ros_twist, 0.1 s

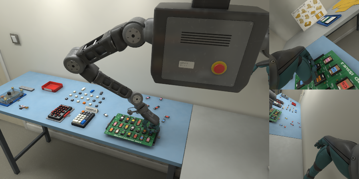R 353 -382 308, 1 -1 -100, 64 77 0, 96, tips 15 -12 123, 21 106 124, 4 106 125, -13 107 122. L 91 165 32, 0 0 -100, 13 99 0, 0, tips 18 -36 106, 19 -56 108, 7 -44 75, -10 -40 66. Base. Camera -721 81 803, 83 19 -52, 23 -97 1

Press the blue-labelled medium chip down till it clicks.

right_twist: {linear: {x: 0.000, y: 0.000, z: 0.000}, angular: {x: 0.00, y: 0.00, z: 0.00}}
right_gripper: {position: 0.096}
right_thumb: {thumb_x: 0.000, thumb_y: 0.000, thumb_z: 0.000}
right_index: {index_x: 0.000, index_y: 0.000, index_z: 0.000}
right_middle: {middle_x: 0.000, middle_y: 0.000, middle_z: 0.000}
right_ring: {ring_x: 0.000, ring_y: 0.000, ring_z: 0.000}
left_twist: {linear: {x: 0.000, y: 0.000, z: -0.005}, angular: {x: 0.00, y: 0.00, z: 0.00}}
left_gripper: {position: 0.000}
left_thumb: {thumb_x: 0.000, thumb_y: 0.000, thumb_z: 0.000}
left_index: {index_x: -0.001, index_y: -0.002, index_z: 0.010}
left_middle: {middle_x: 0.000, middle_y: 0.000, middle_z: 0.000}
left_ring: {ring_x: 0.000, ring_y: 0.000, ring_z: 0.000}
cmd_vel: {linear: {x: 0.000, y: 0.000}, angular: {z: 0.00}}
